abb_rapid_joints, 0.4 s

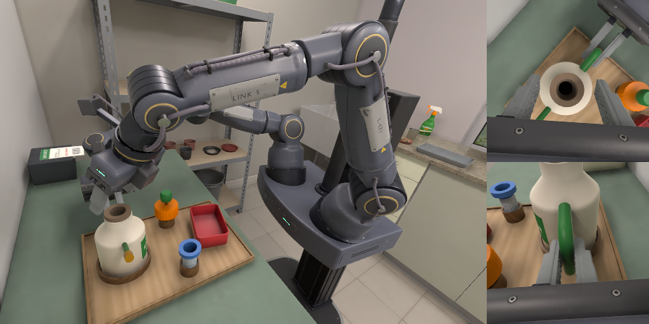R joints 7 77 22 38 26 79 75, 642 14 78, -16 91 -37, 99 17 0, 13. L joints -32 42 -35 71 25 55 129, 631 89 191, 33 -33 -88, -70 -72 0, 62. Torso joints 507. Base. Camera 587 490 471, -41 -79 -46, -91 40 13
T_ROB_R: MoveAbsJ [6.8,76.5,22.1,37.9,26.2,78.9,75.0], vmax, fine, tool0;
T_ROB_R: g_MoveTo 13.3;
T_ROB_L: MoveAbsJ [-31.6,42.0,-35.4,70.7,25.2,54.7,128.8], vmax, fine, tool0;
T_ROB_L: g_MoveTo 62.1;
Set_torso [507.1];
Set_base [0.0,0.0,0.0];

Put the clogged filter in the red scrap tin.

T_ROB_R: MoveAbsJ [6.8,76.5,22.0,37.8,26.1,78.9,75.2], vmax, fine, tool0;
T_ROB_R: g_MoveTo 6.9;
T_ROB_L: MoveAbsJ [-30.9,42.8,-34.7,72.3,25.8,52.5,127.6], vmax, fine, tool0;
T_ROB_L: g_MoveTo 60.6;
